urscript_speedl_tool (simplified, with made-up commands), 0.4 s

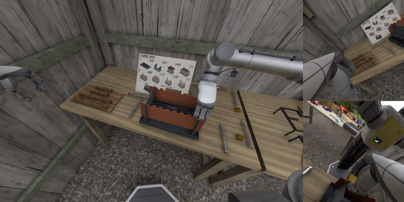R 230 398 301, 2 100 -1, -34 0 -94, 22, tips 15 31 134, 25 69 135, 6 70 136, -11 64 131. L -476 299 329, 0 100 0, -19 0 -98, 39, tips 14 -23 134, 25 -78 136, 6 -78 135, -11 -80 131. Base. Camera 602, 0 72 69, 100 0 0

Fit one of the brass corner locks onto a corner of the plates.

right: speedl(in_tool([0.002, -0.004, 0.015, -0.03, -0.01, 0.00]), a=5)
right: rq_move(239)
right: set_thumb([0.000, 0.000, 0.000])
right: set_index([0.000, 0.000, 0.000])
right: set_middle([0.000, 0.000, 0.000])
right: set_ring([0.000, 0.000, 0.000])
left: speedl(in_tool([-0.001, 0.000, 0.000, 0.00, 0.00, 0.00]), a=5)
left: rq_move(158)
left: set_thumb([0.000, 0.000, 0.000])
left: set_index([0.000, 0.000, 0.000])
left: set_middle([0.000, 0.000, 0.000])
left: set_ring([0.000, 0.000, 0.000])
set_base([0.000, 0.000, 0.000])
